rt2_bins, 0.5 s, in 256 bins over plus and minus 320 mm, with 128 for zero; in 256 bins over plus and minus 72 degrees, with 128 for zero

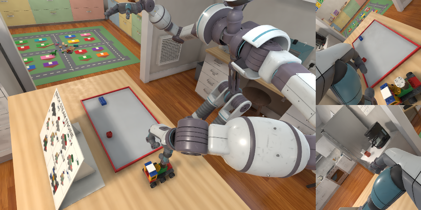R 629 -411 457, 53 81 -25, 82 -57 -9, 119, tips 21 -14 152, 30 130 154, 6 130 155. L 610 417 216, 18 4 -98, -20 98 0, 24, tips 24 -27 134, 25 -89 135, 8 -54 93. Base. Camera 766 741 783, -29 -68 -67, -95 30 10

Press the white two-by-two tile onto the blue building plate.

0 128 128 128 128 128 128 0 128 128 128 128 128 128 128 128 128 104 119 129 131 114 127 198 128 128 128 128 128 128 128 128 128 128 128 128
